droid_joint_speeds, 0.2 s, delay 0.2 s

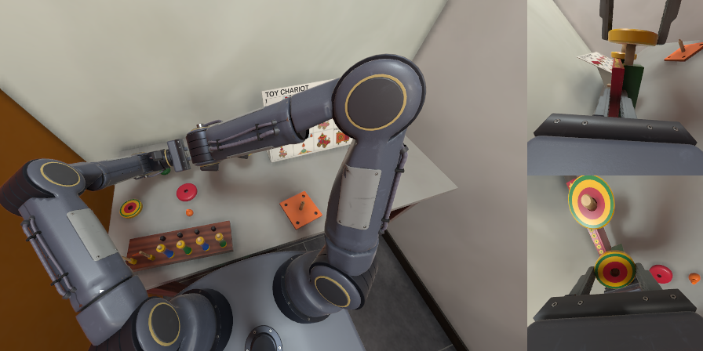R joints -29 31 15 107 -74 48 15, 495 13 189, 64 0 -77, -74 26 -62, 72. L joints 14 62 8 74 64 78 5, 572 37 124, 1 -100 0, -77 0 -64, 17. Torso joints 487. Base. Camera 42 -20 670, 54 -17 -82, -29 -96 0

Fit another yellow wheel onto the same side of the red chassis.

[0.01, 0.06, -0.03, -0.03, -0.05, -0.03, 0.03, 0.45, 0.00, 0.00, 0.00, 0.00, 0.00, 0.00, 0.00, 1.00, 0.000, 0.000, 0.000, 0.00]
